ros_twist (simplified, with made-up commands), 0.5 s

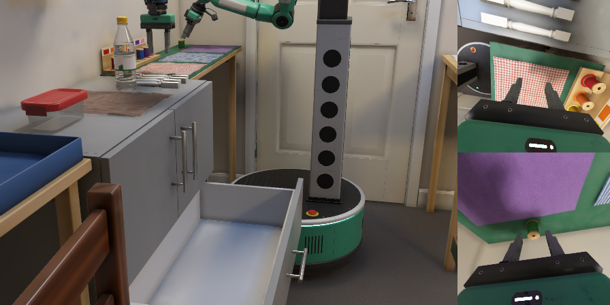R 576 -373 865, 47 0 -88, -1 100 0, 50. L 470 289 885, 0 1 -100, 100 1 0, 49. Base. Camera -172 2040 1127, 21 -92 -32, -98 -22 0

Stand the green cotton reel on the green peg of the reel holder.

right_twist: {linear: {x: 0.011, y: -0.001, z: -0.022}, angular: {x: 0.00, y: 0.00, z: 0.00}}
right_gripper: {position: 0.050}
left_twist: {linear: {x: 0.000, y: 0.000, z: 0.000}, angular: {x: 0.00, y: 0.00, z: 0.00}}
left_gripper: {position: 0.049}
cmd_vel: {linear: {x: 0.000, y: 0.000}, angular: {z: 0.000}}
